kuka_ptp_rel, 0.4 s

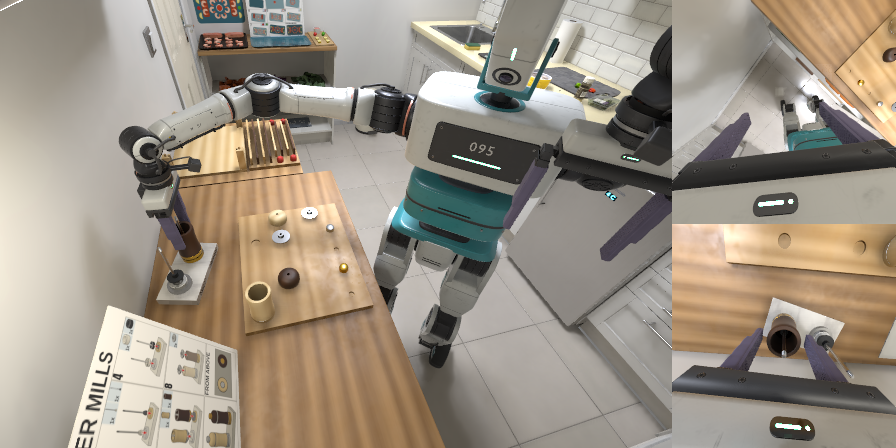R joints 103 68 -110 55 -81 86 -142, 465 -618 115, 0 0 -100, 80 60 0, 77. L joints 145 35 -106 102 137 -98 65, 345 140 382, 0 0 -100, 0 -100 0, 128. Torso joints 394. Base. Camera 791 -37 719, -64 -28 -71, -44 90 4

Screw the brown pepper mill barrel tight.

R: PTP_REL {A1 -0.72, A2 -0.20, A3 1.19, A4 -0.47, A5 -0.43, A6 0.67, A7 -16.88}
R: GRIP(44.4)
L: PTP_REL {A1 0.05, A2 -0.04, A3 0.04, A4 -0.05, A5 0.05, A6 -0.06, A7 0.02}
